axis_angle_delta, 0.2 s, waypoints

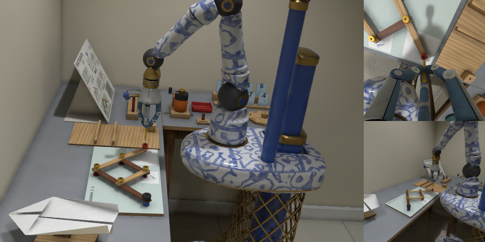R 360 -42 143, 2 0 -100, -15 -99 -1, 3, tips 0 -9 146, 8 4 146, -8 5 146. Base. Camera 420 1538 862, -11 -91 -40, -99 7 10

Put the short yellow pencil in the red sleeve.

position: 0.1 0.1 -0.9; rotation: 0.89 0.20 0.41 0.1; gripper: 0.0; thumb: 0.0 0.7 -0.4; index: -1.0 -0.6 -0.5; middle: 1.0 -0.5 -0.6
base: 0.0 0.0 0.0
